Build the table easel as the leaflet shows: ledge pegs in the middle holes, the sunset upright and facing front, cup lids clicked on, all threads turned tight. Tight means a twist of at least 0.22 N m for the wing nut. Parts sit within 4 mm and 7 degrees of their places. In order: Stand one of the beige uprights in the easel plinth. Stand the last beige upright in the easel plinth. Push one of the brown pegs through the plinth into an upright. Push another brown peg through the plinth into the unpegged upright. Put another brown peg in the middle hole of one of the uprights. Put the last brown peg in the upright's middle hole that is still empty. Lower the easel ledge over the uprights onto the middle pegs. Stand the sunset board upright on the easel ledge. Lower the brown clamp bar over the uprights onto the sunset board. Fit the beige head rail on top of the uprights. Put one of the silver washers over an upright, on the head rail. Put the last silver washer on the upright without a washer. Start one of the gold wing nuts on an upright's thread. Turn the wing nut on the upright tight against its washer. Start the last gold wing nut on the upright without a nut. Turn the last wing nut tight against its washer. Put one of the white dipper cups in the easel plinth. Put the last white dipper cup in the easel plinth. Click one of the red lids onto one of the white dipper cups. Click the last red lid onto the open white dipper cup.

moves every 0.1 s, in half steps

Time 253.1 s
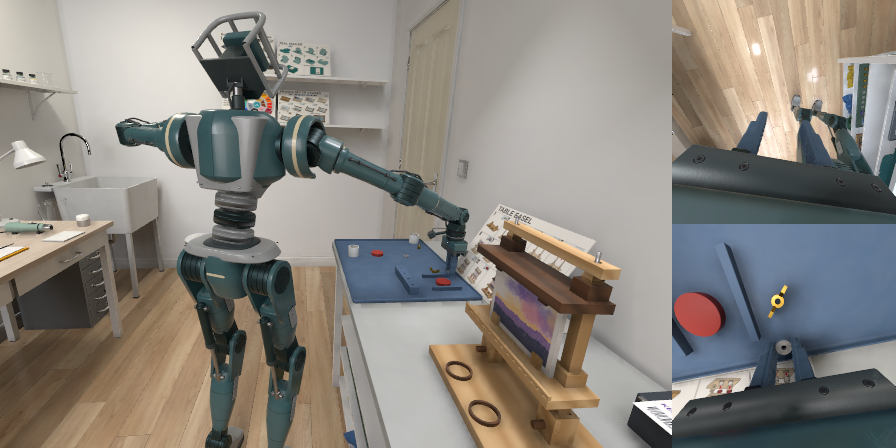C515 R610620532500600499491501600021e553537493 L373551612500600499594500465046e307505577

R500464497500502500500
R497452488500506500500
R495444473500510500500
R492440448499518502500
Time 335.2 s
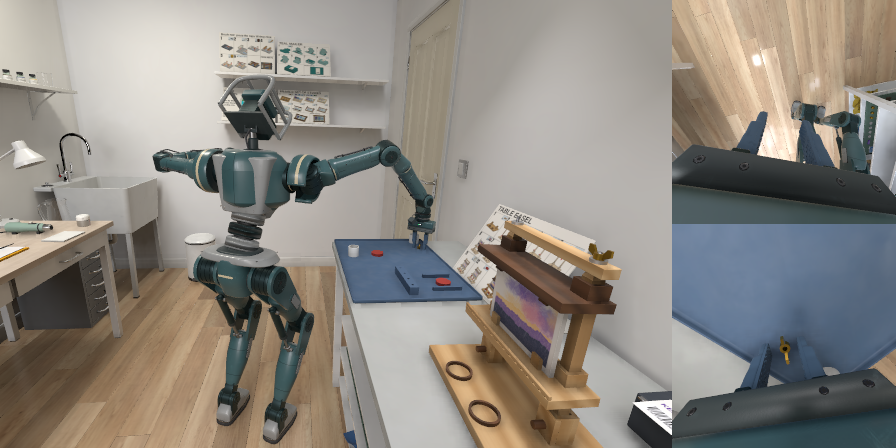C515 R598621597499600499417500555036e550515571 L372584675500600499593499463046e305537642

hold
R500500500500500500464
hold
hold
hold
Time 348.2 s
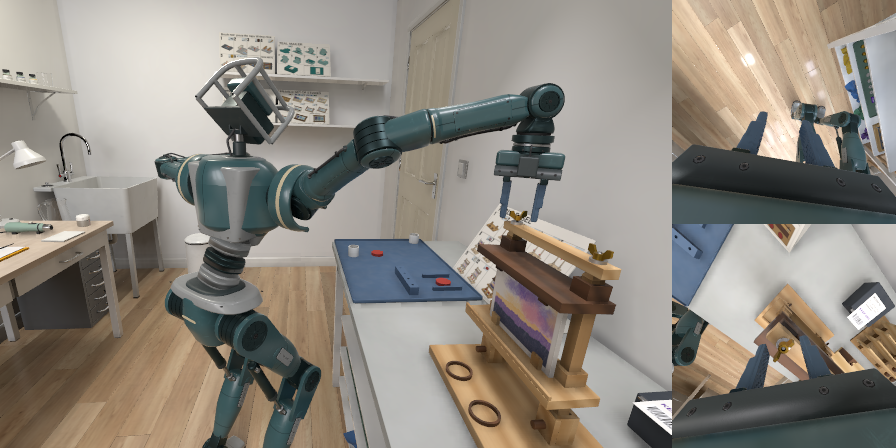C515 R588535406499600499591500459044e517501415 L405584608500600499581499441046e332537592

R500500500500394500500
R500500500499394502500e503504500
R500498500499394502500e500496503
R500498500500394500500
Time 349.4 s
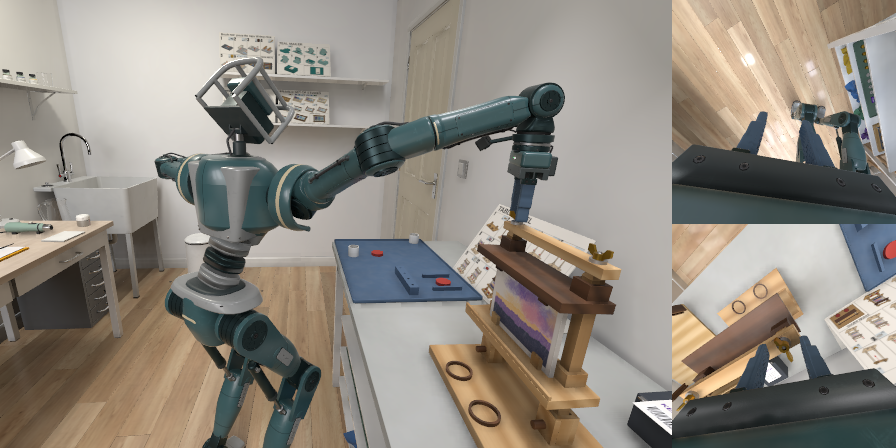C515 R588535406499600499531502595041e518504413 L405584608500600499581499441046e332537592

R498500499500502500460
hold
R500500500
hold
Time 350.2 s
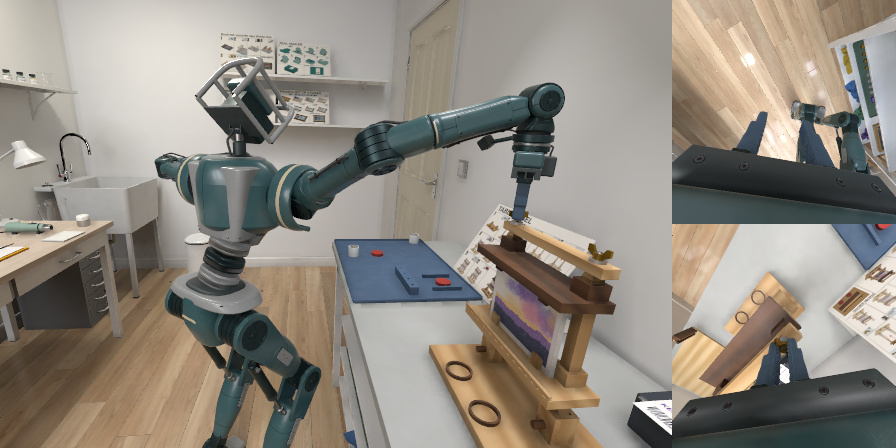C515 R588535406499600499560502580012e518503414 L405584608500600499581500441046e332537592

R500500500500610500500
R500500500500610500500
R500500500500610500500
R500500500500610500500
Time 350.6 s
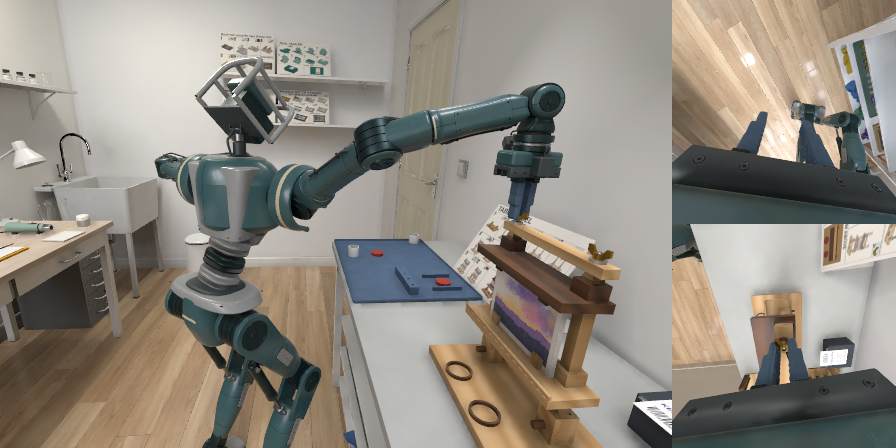C515 R588535406499600499599501510012e517501415 L405584608500600499581500441046e332537592

R500500500498610499500
R500500500498610499500
R500500500500610500500
R500500500500610500500
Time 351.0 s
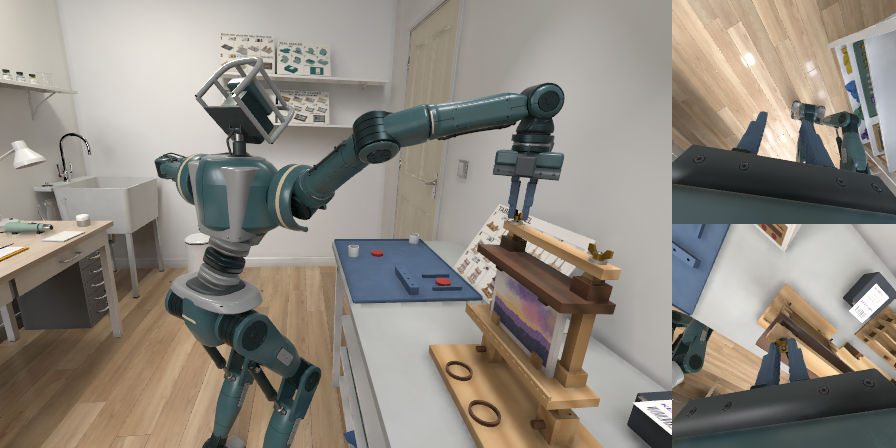C515 R588535406499600499575500434012e516497417 L405584608500600499581500441046e332537592

R500500500500610500500
R500500500500608500500
R502500501500608500500
R500500500500610500500
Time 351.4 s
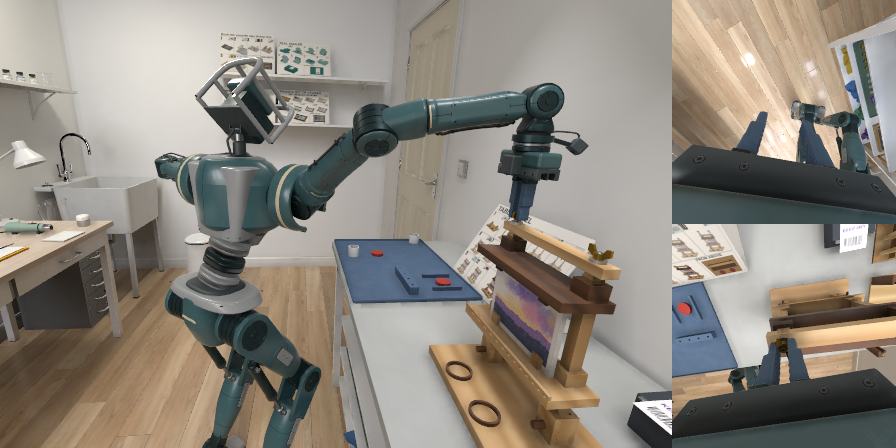C515 R588535406499600499503499400012e516494420 L405584608500600499581500441046e332537592

R500500500500610500500
R500500500500610500500
R500500500499610502500
R500500500499610502500
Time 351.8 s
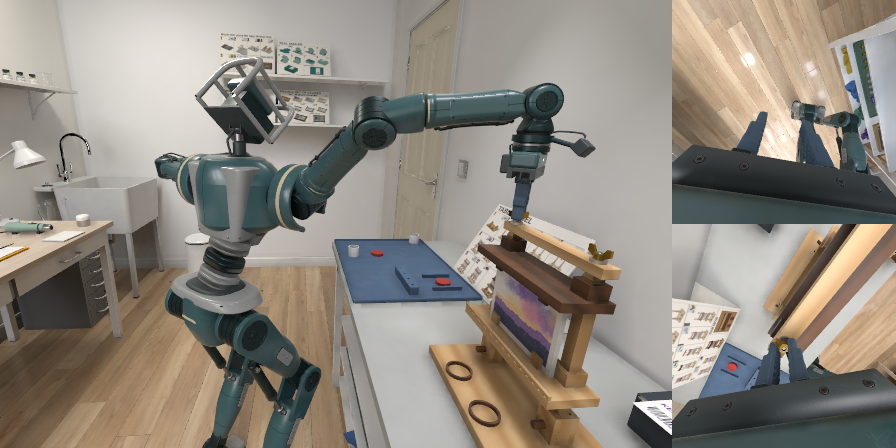C515 R588535406500600499436499423012e516491423 L405584608500600499581500441046e332537592

R500500500500610500500e506482528
R500500500500608500500
R500500500500608500500
R500500500500610500500
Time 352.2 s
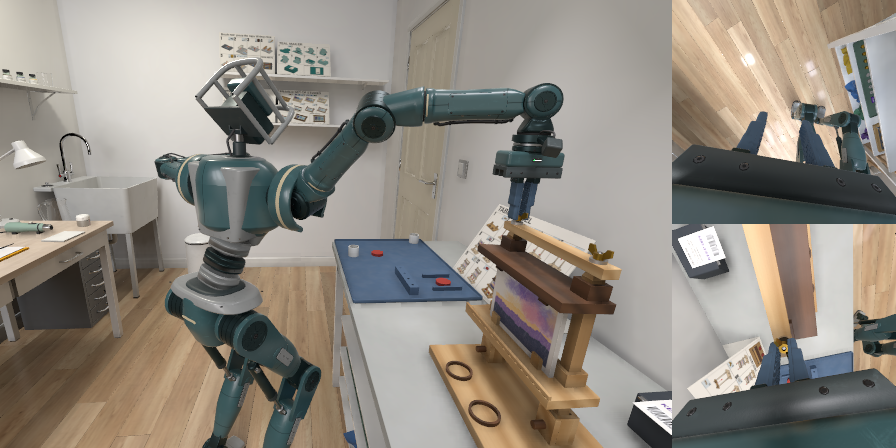C515 R588535406499600499400499504012e517487429 L405584608500600499581500441046e332537592

R500500500500610500500
R502500501500610500500
R502500501500610500500
R500502500500608500500
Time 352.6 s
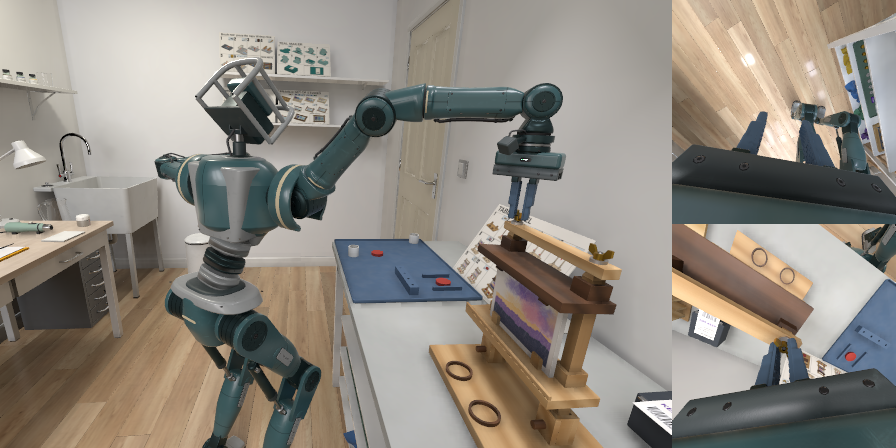C515 R588535406499600499436500577012e519485434 L405584608500600499581500441046e332537592

R500502500500608500500
R500502500500610500500
R500502500500602500500
R500502500500564500500
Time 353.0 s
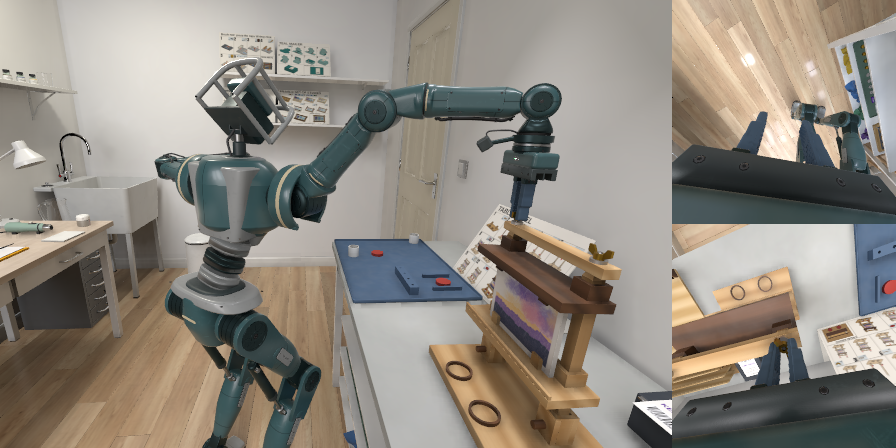C515 R588535406499600499510501599012e522483440 L405584608500600499581500441046e332537592

hold
R500502500500504500500
hold
hold
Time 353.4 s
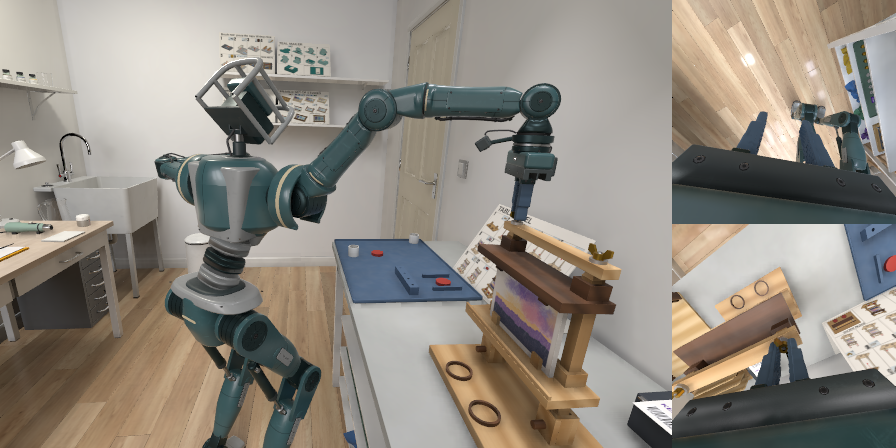C515 R588535406499600499520501598012e522483441 L405584608500600499581499441046e332537592

R500502500500454500532
R500500500500410500500
R501500498499394502500
R500498500499394502500
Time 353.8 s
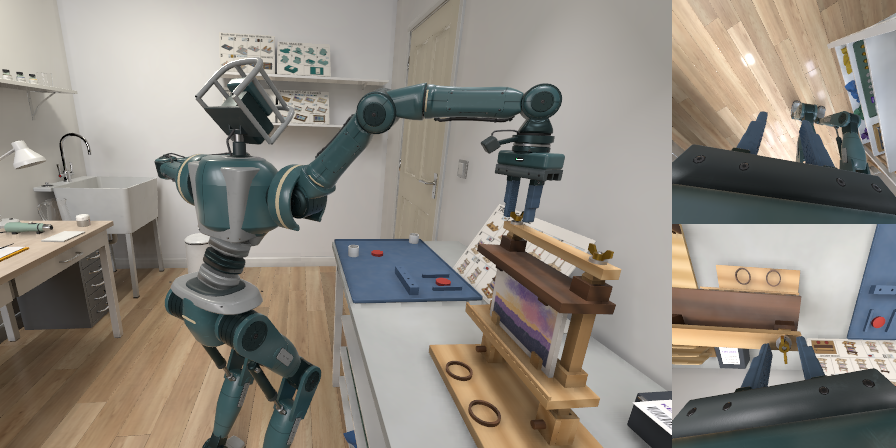C515 R588535406499600499459501591040e520484437 L405584608500600499581499441046e332537592

R500500500500394500500
R500500500500394500500
R500500500500394500500
R500500500500394500500
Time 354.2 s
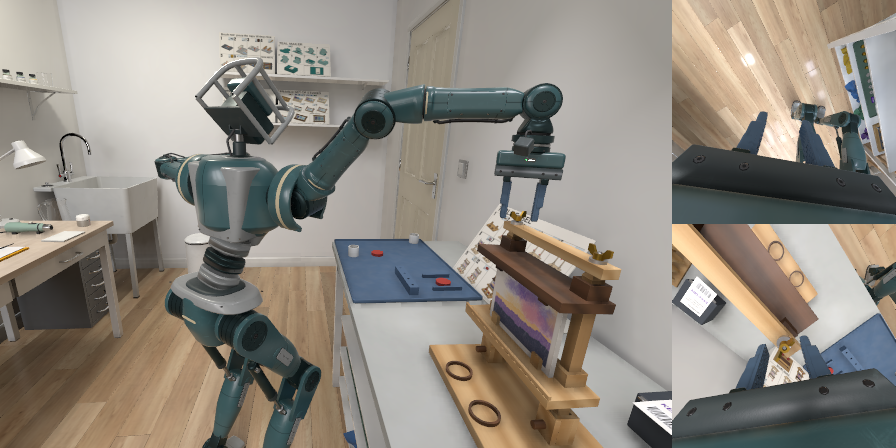C515 R588535406500600499406500534044e518486431 L405584608500600499581499441046e332537592

R500500500499394502500
R500500500499394502500
R500500500500394500500
R500500500500394500500
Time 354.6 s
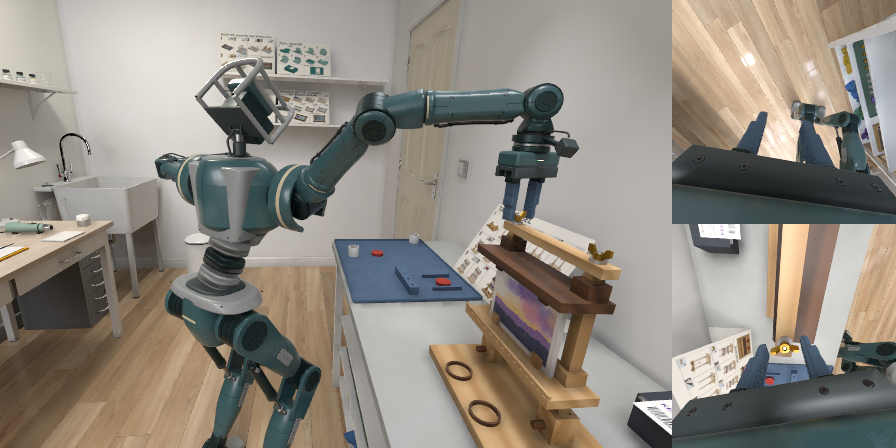C515 R588535406499600499410499456044e517489426 L405584608500600499581499441046e332537592

R500500500500394500500
R500500500500394500500
R498500499500394500500
R500500500499394502500
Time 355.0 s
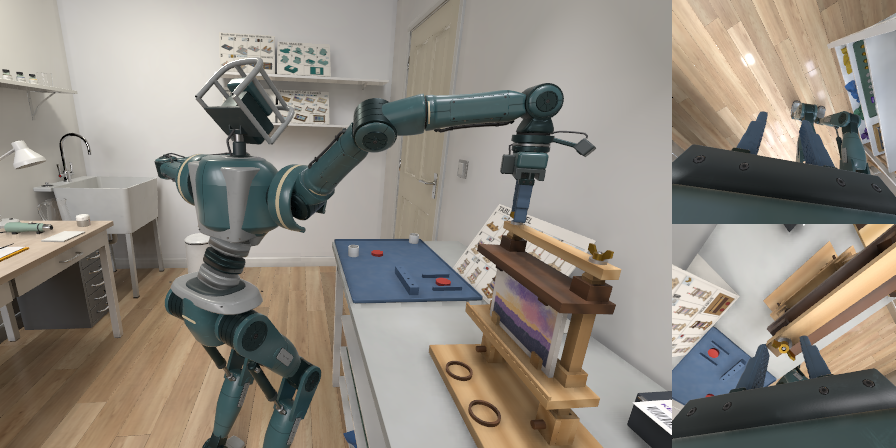C515 R588535406500600499469499405044e516492422 L405584608500600499581499441046e332537592

R500500500499394502500
R500500500502394501500
R500500500502394501500
R500500500500394500500
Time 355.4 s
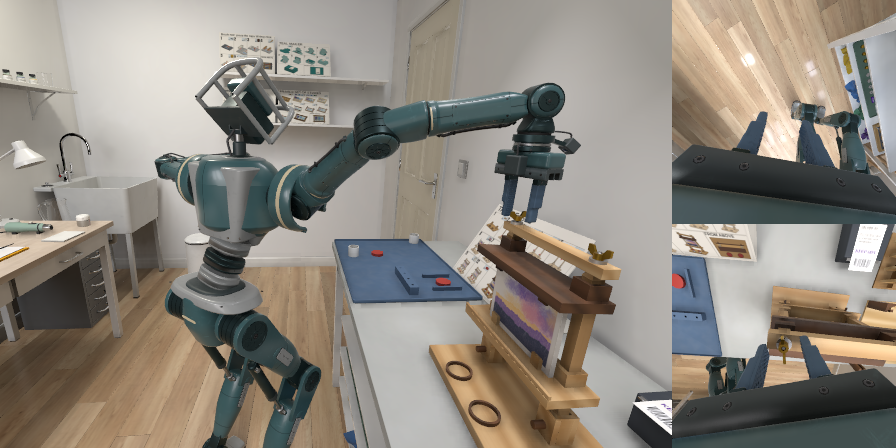C515 R588535406499600499546499411044e517496419 L405584608500600499581499441046e332537592

R500500500500394500500
R500500500500394500500
R500500500500394500500
R499502502500394500500
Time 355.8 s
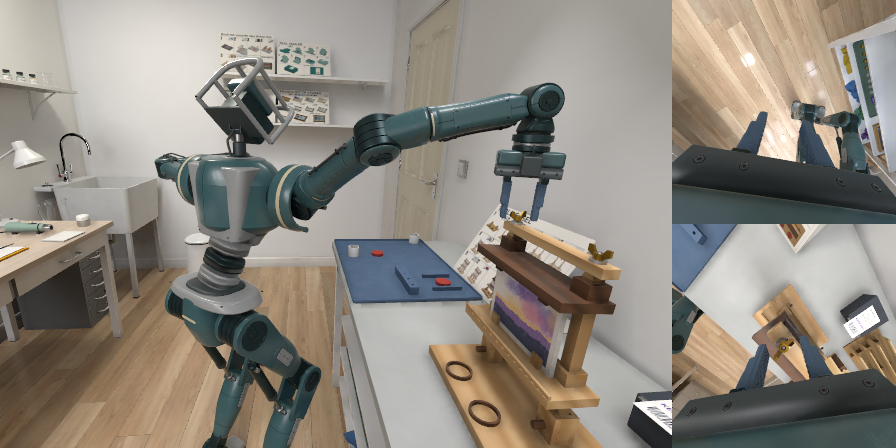C515 R588535406499600499596500471044e517499416 L405584608500600499581499441046e332537592

R500500500500394500500
R500500500500394500500
R500500500499394502500
R500500500499394502500
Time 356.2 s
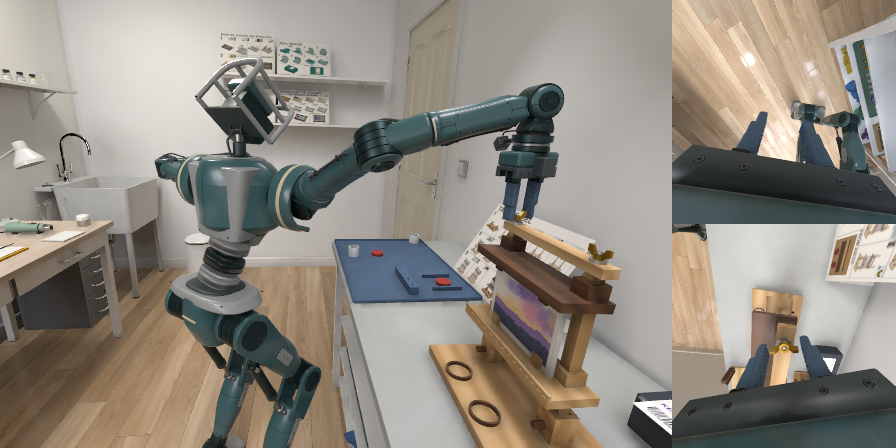C515 R588535406499600498587501549044e517502414 L405584608500600499581499441046e332537592

R500500500500394500500
R498500499500400500500
R500500500500438500500
R500500500500478500500
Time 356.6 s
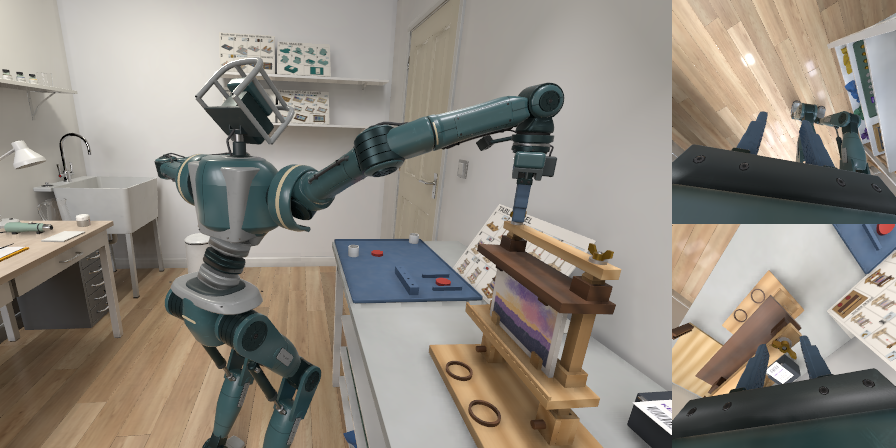C515 R588535406500600499547501588044e518504413 L405584608500600499581499441046e332537592

hold
R500500500499500502460
R500500500499500502460
R500500500500500500460
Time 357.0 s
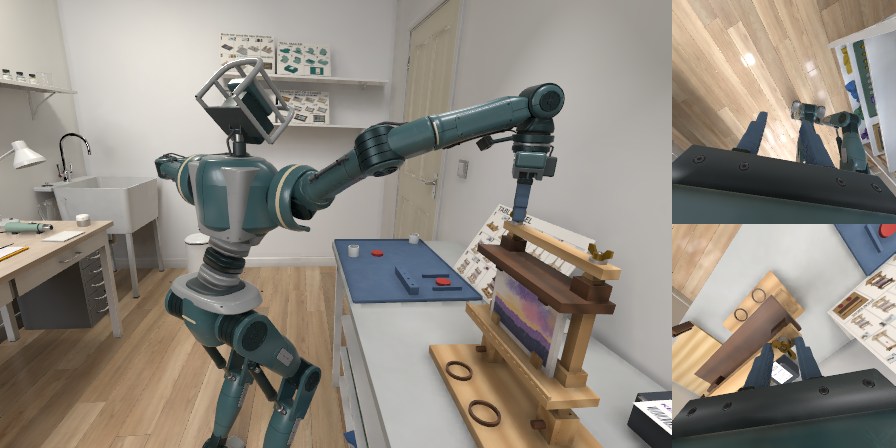C515 R588535406499600498546502589026e518504413 L405584608500600499581500441046e332537592

hold
R500500500
hold
R500500500500508500500
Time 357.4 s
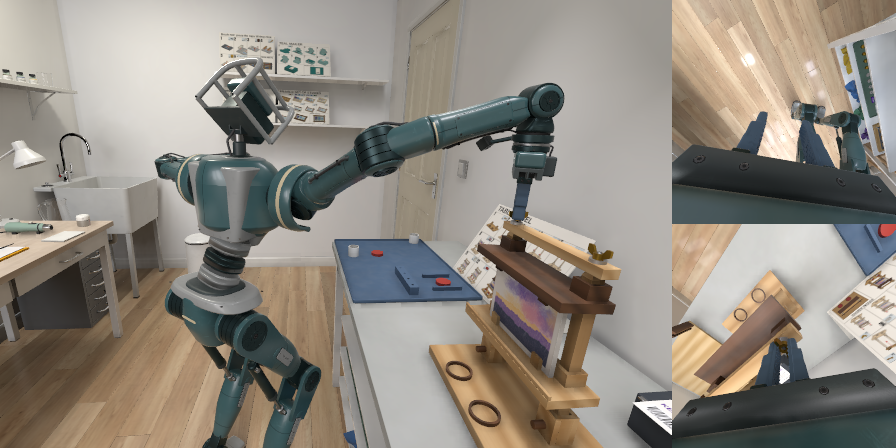C515 R588535406499600499547501588012e518504413 L405584608500600499581499441046e332537592

R500500500500546500500
R500500500500586500500e494474513
R500500500500604500500
R500500500500608500500
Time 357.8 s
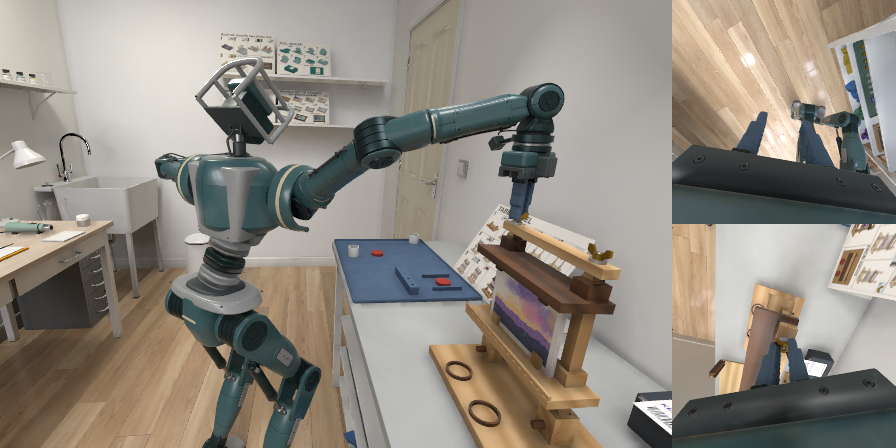C515 R588535406499600499590501544012e517500415 L405584608500600499581499441046e332537592

R500500500500608500500
R500500500500608500500
R500500500500608500500
R500500500500608500500
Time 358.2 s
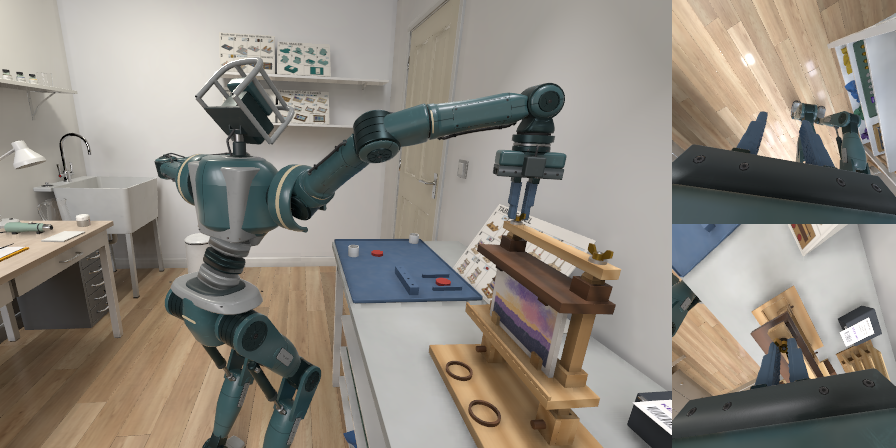C515 R588535406499600499597501475012e517498417 L405584608500600499581500441046e332537592

R500500500500608500500e498478516
R500500500500608500500
R500500500498608499500
R500500500500608500500e501490511
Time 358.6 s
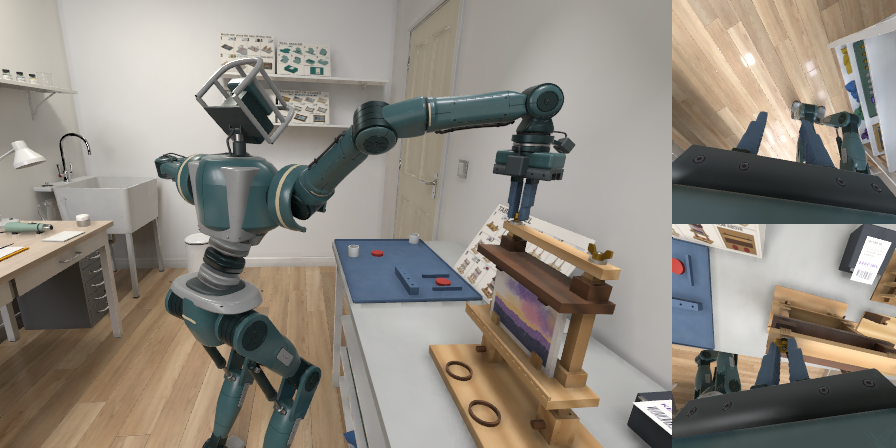C515 R588535406500600499539499408012e516493420 L405584608500600499581500441046e332537592

R500500500500608500500
R500500500499608502500
R500500500499606502500
R500500500500606500500
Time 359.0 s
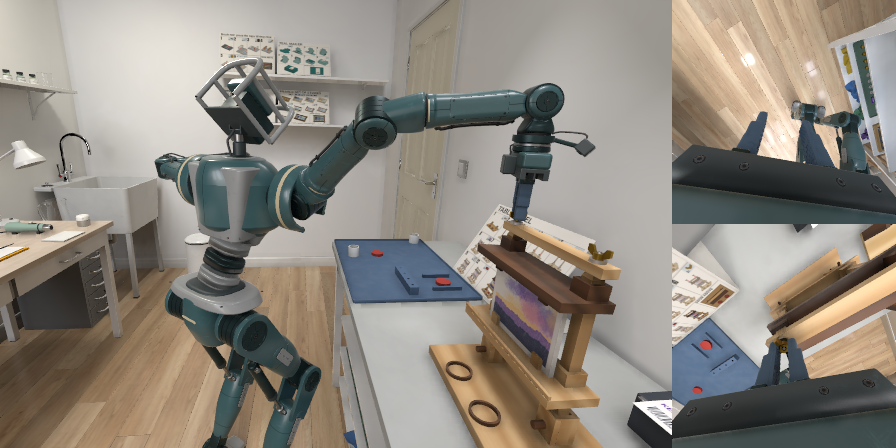C515 R588535406499600499461499408012e517491424 L405584608500600499581500441046e332538592

R500500500500608500500
R502500501498608499500
R502500501498608499500
R500500500500608500500
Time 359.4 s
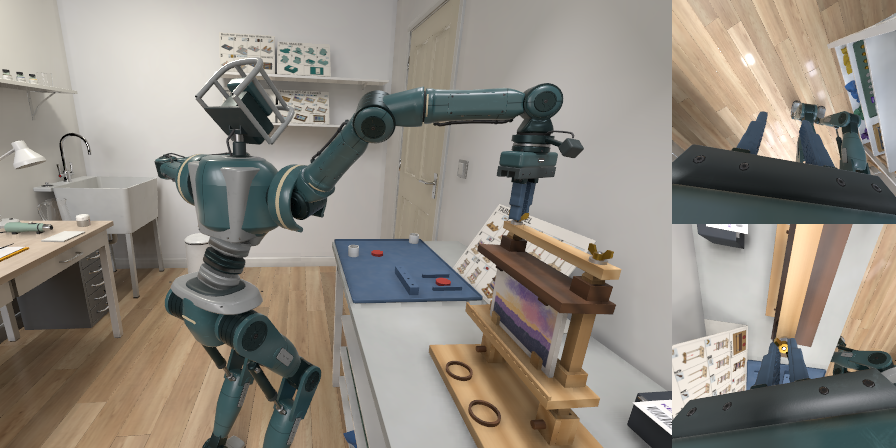C515 R588535406499600499406499465012e517488428 L405584608500600499581500441046e332537592

R500500500500608500500
R502502501500608500500
R502502501500608500500
R502502501500608500500
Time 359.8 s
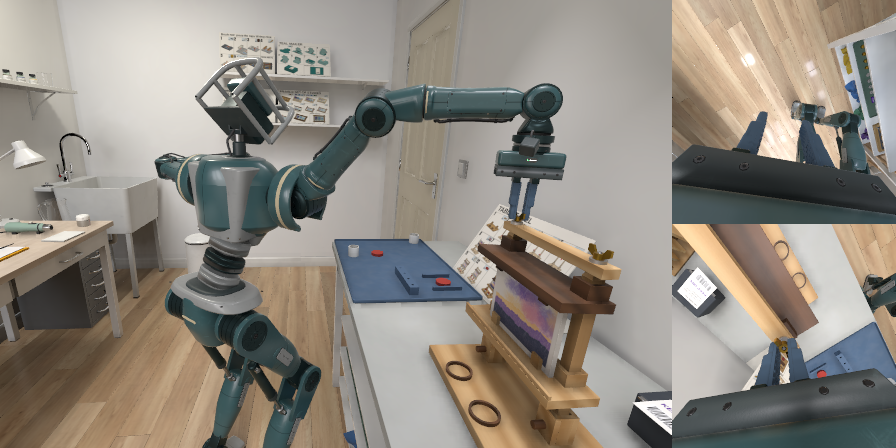C515 R588535406499600499406500535012e519485433 L405584608500600499581499441046e332537592

R500502500500608500500
R500502500500606500500
R500502500500606500500
R502502501500608500500
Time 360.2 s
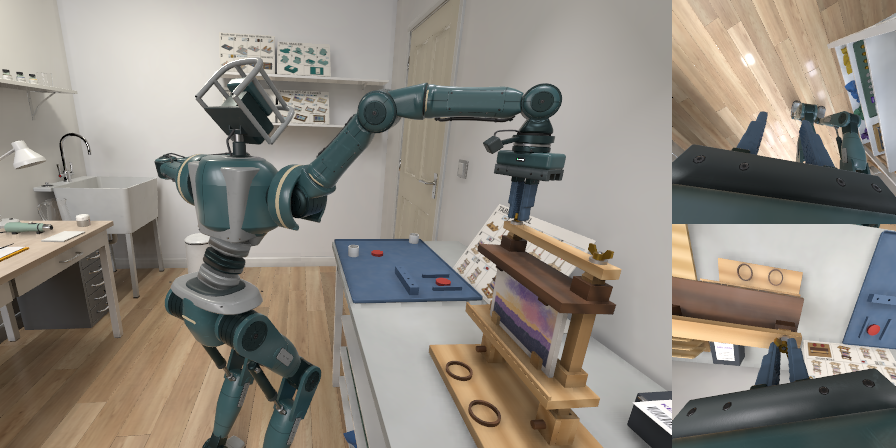C515 R588535406499600499469501595012e521484439 L405584608500600499581499441046e332537592

R502502501500608500500e519496538
R502502501500600500500
R502502501500562500500
R500502500500522500500
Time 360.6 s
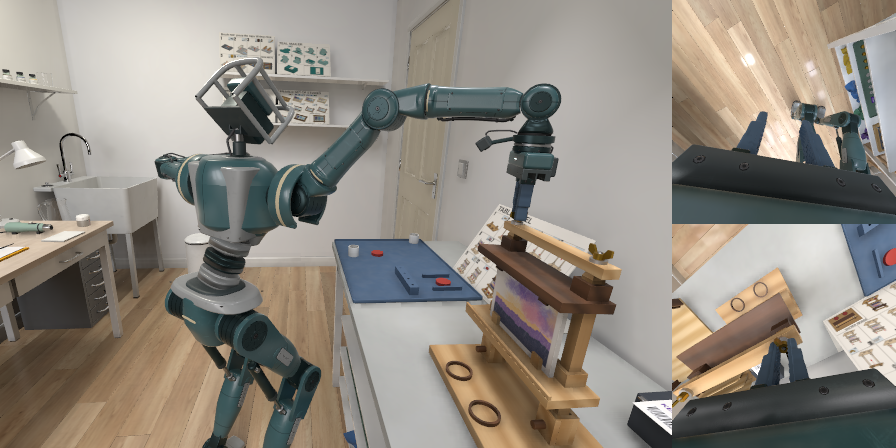C515 R588535406499600499527501596012e524484444 L405584608500600499581500441046e332537592

hold
hold
R502502501500456500532
R502502501500412500500
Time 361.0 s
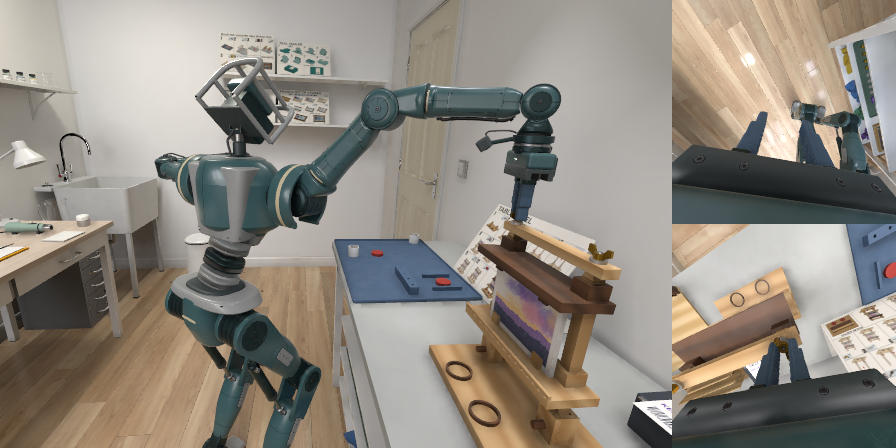C515 R588535406499600499515501599014e524483444 L405584608500600499581499441046e332537592

R500502500500394500500
R498498499499392502500
R498498499500394500500
R500500500500394500500
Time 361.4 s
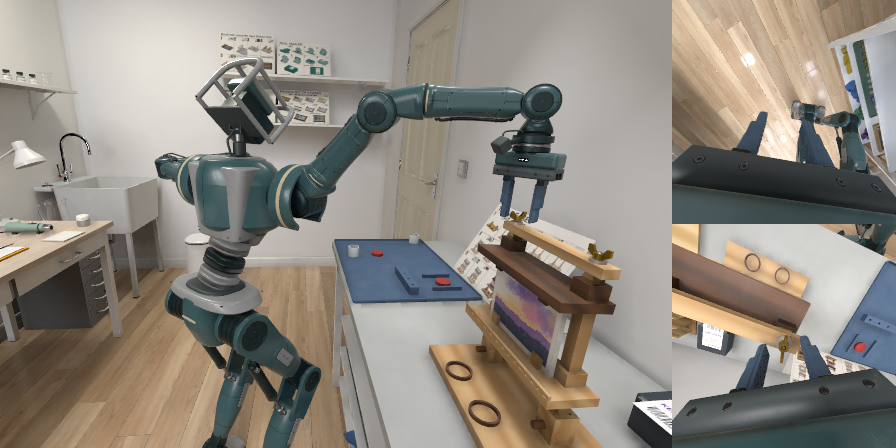C515 R588535406499600499432500574044e521484438 L405584608500600499581499441046e332537592

R500500500500394500500
R500500500500394500500
R500500500500394500500
R500500500500394500500
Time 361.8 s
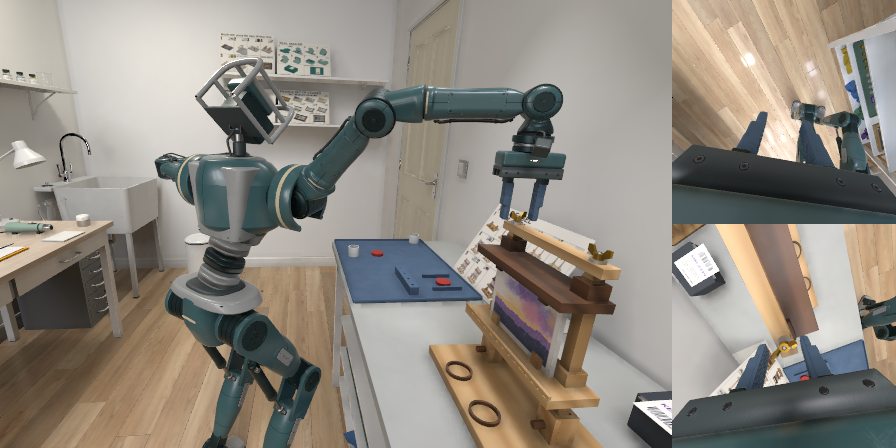C515 R588535406499600499400499502044e519486432 L405584608500600499581499441046e332537592

R500500500500394500500
R500500500500394500500
R500500500500394500500
R500500500500394500500
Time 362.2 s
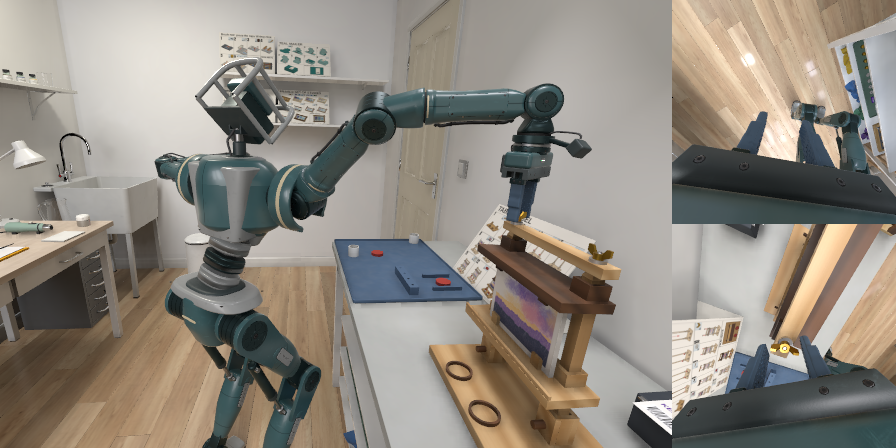C515 R588535406499600499429499430044e517488427 L405584608500600499581499441046e332537592

R500500500500394500500
R500500500500394500500
R498500499500394500500
R498500499500394500500
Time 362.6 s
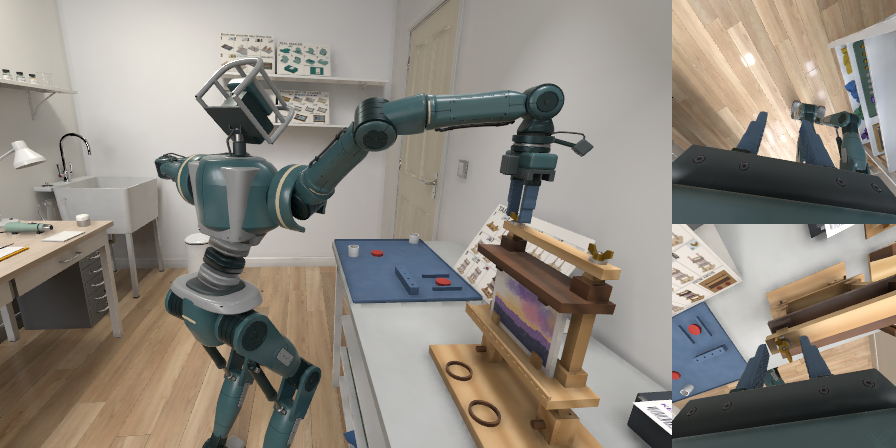C515 R588535406499600499490499400044e516492423 L405584608500600499581499441046e332537592

R500500500500394500500
R500500500500394500500
R500500500500394500500
R500500500500394500500
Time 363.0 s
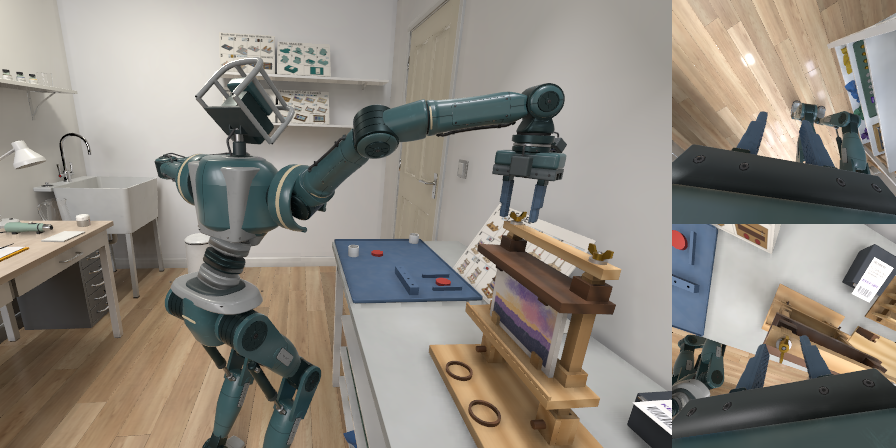C515 R588535406499600499572500431044e516495419 L405584608500600499581499441046e332537592

R500500500500394500500
R500502500500394500500
R500500500499394502500
R500500500499392502500
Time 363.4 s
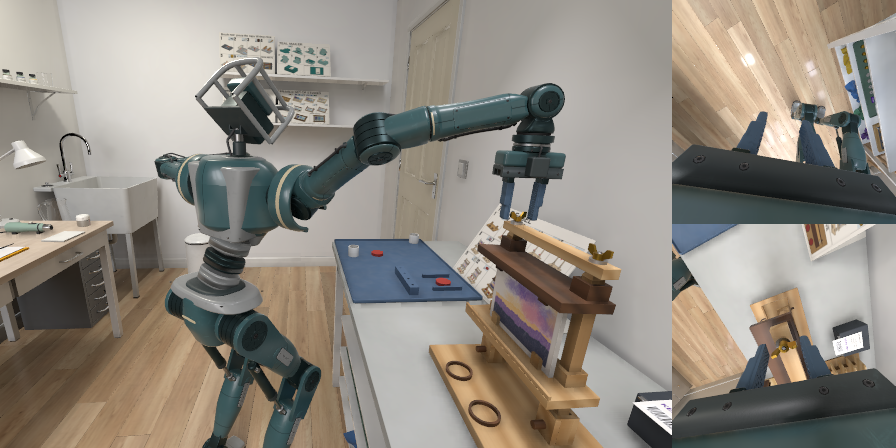C515 R588535406499600499600501503044e517499416 L405584608500600499581499441046e332537592

R500500500500394500500
R500500500500394500500
R500500500500394500500
R500500500500400500500
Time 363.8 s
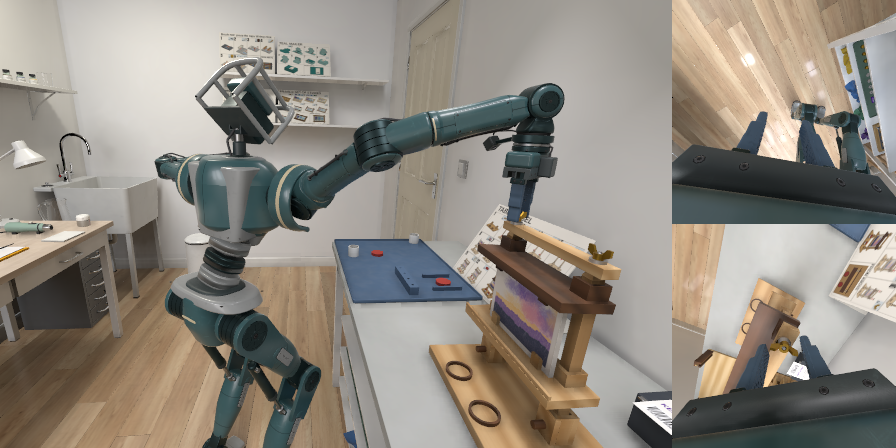C515 R588535406500600499568501574044e517502414 L405584608500600499581499441046e332537592

R500500500500438500500
R499500502500478500500
hold
R498500499499500502460
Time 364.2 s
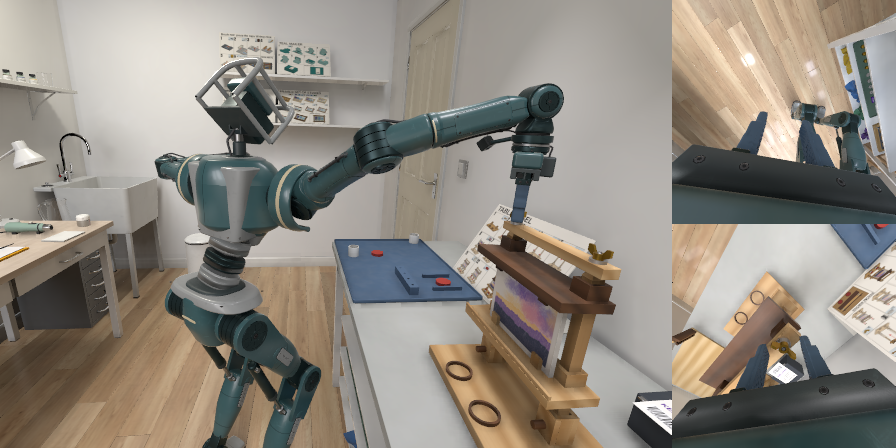C515 R588535406500600499553501585044e517503414 L405584608500600499581499441046e332537592

R500500497499502502460
R501500498500502500460
hold
hold
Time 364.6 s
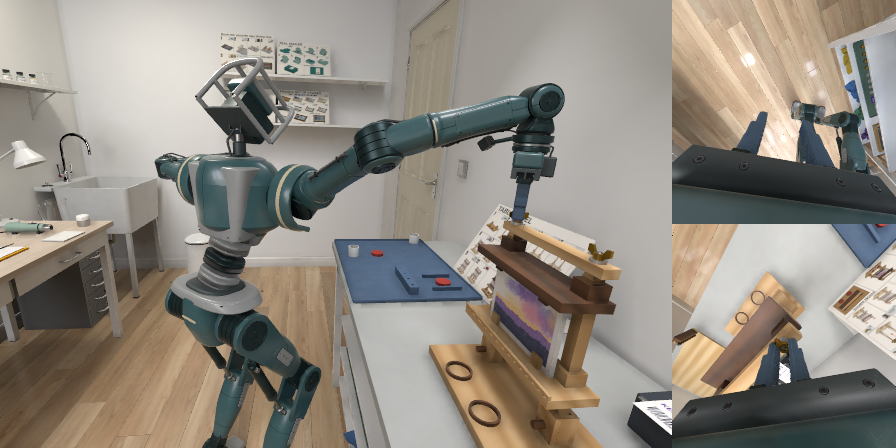C515 R588535406499600499553501585013e517503414 L405584608500600499581499441046e332537592

hold
R500500500500506500500
R500500500500544500500
R500500500500586500500
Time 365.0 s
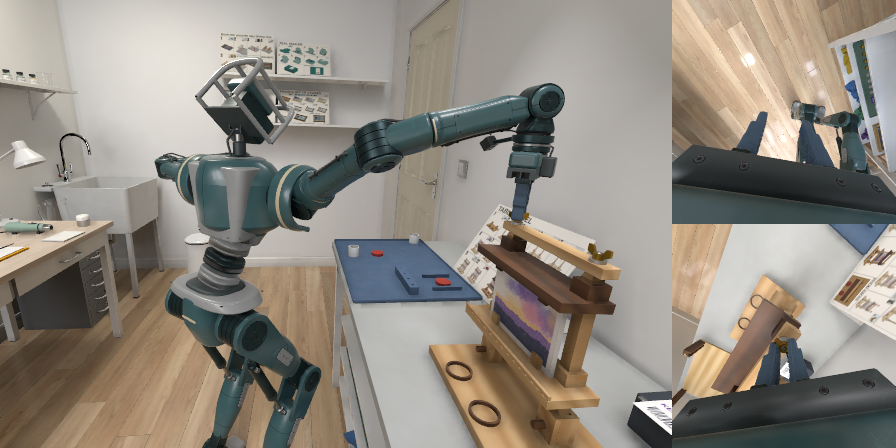C515 R588535406499600499564501577012e517502414 L405584608500600499581499441046e332537592

R500500500500604500500
R500500500500608500500e496480512
R500500500500608500500
R500500500500608500500
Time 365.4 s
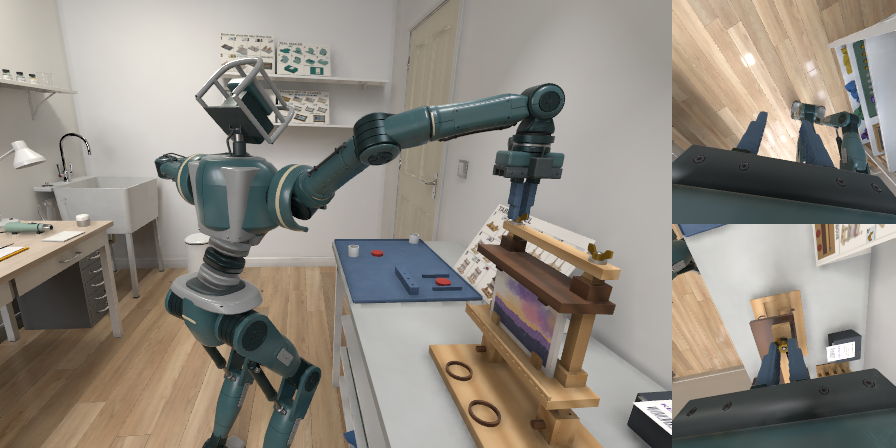C515 R588535406499600499600501498012e517499416 L405584608500600499581500441046e332537592

R500500500500608500500
R500500500500608500500
R500500500498608499500
R500500500498608499500
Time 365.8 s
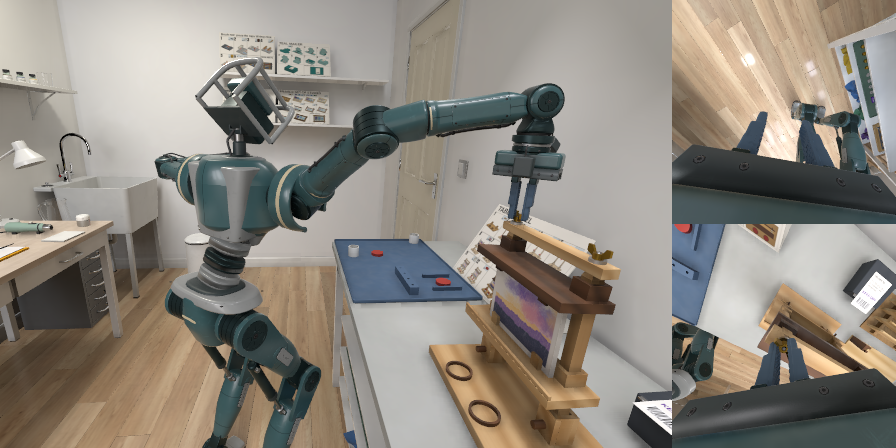C515 R588535406500600499567500426012e516495419 L405584608500600499581500441046e332537592

R502500501500608500500
R502500501500608500500
R499500502500606500500
R499500502500606500500
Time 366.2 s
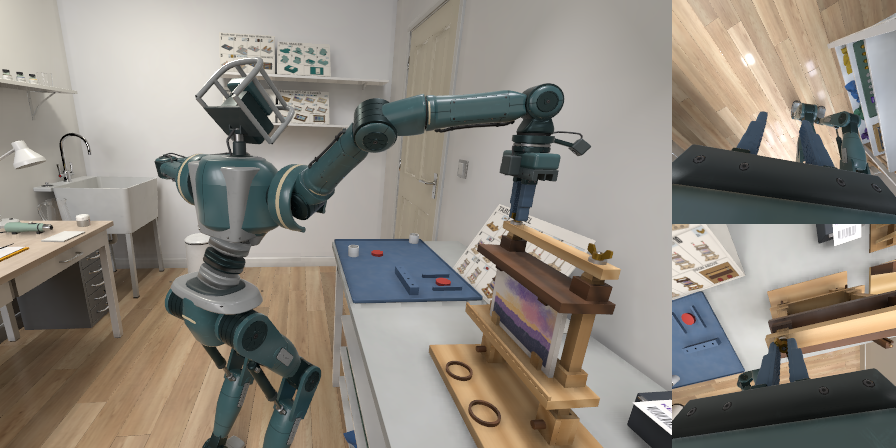C515 R588535405500600499493499400012e516492422 L405584608500600499581500441046e332537592

R500500503500608500500
R502500501500608500500
R502500501500608500500
R500500503500608500500
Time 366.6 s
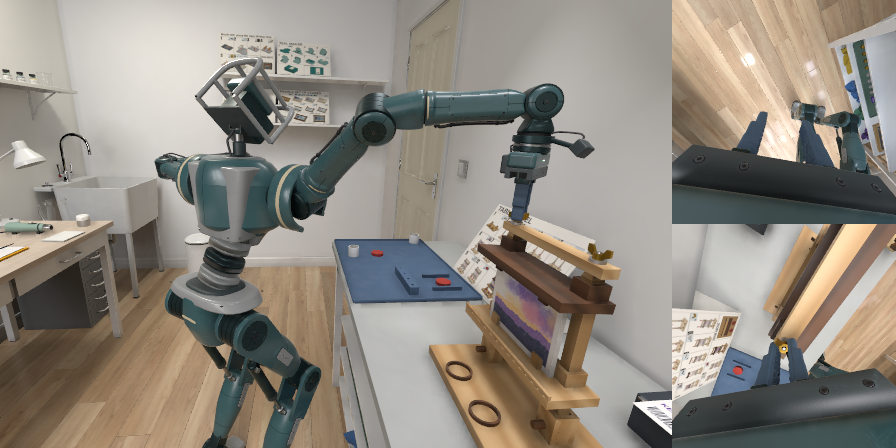C515 R588535405499600499430499429012e517489426 L405584608500600499581500441046e332537592

R500500503500608500500
R500500503500608500500e508484529
R500502503500608500500
R500502503500608500500
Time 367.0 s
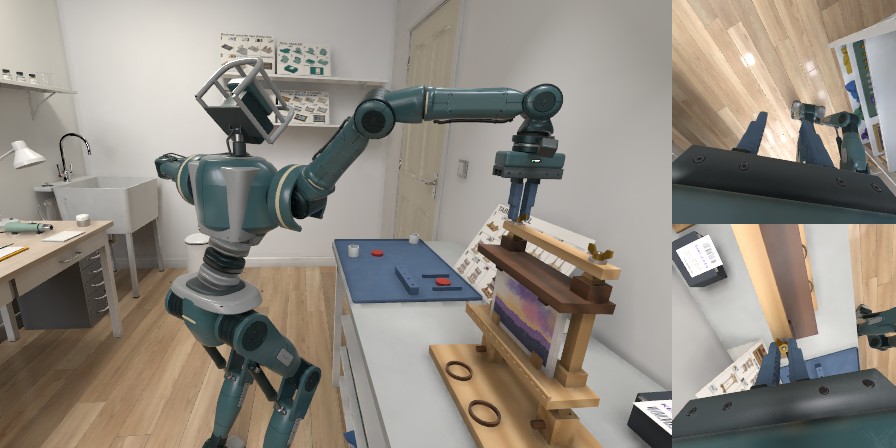C515 R588535405499600499401499512012e518486431 L405584608500600499581500441046e332537592

R500502503500608500500
R502502501500606500500
R502502501500606500500
R500502503500608500500
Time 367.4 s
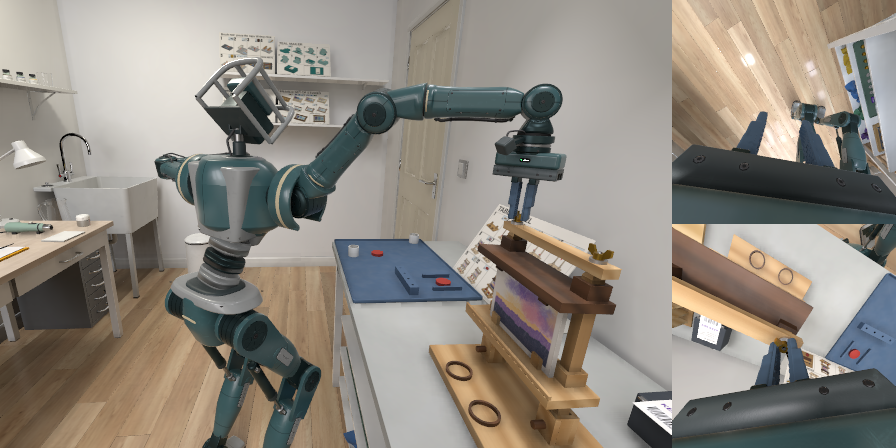C515 R588535405499600499432500574012e520484437 L405584608500600499581500441046e332537592

R500502503500608500500
R500502503500608500500
R502502501500608500500
R502502501498600499500
